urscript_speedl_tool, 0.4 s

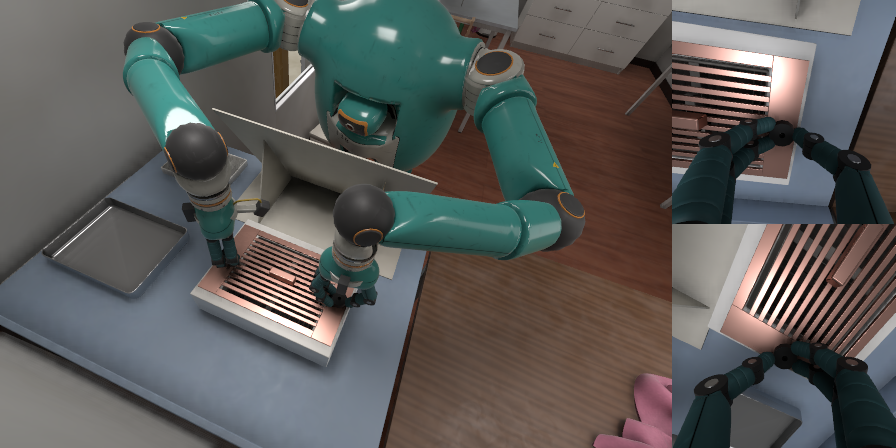R -152 511 318, 0 100 1, 21 1 -98, 17, tips 0 -19 144, 12 16 146, -12 16 146. L 59 513 231, 0 100 0, 95 0 -30, 17, tips 0 17 145, 12 -17 146, -12 -16 146. Base. Camera 606, 8 79 61, 100 -10 0

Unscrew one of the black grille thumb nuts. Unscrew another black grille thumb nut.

speedl(in_tool([0.004, -0.001, 0.000, 0.02, 0.00, 1.27]), a=5) # right
rq_move(205) # right
set_thumb([0.000, -0.029, 0.007]) # right
set_index([0.000, 0.025, 0.006]) # right
set_middle([0.000, 0.030, 0.007]) # right
speedl(in_tool([-0.003, -0.001, 0.000, 0.01, 0.00, 1.25]), a=5) # left
rq_move(205) # left
set_thumb([0.000, 0.033, 0.009]) # left
set_index([0.000, -0.028, 0.006]) # left
set_middle([0.000, -0.027, 0.007]) # left
set_base([0.000, 0.000, 0.000])
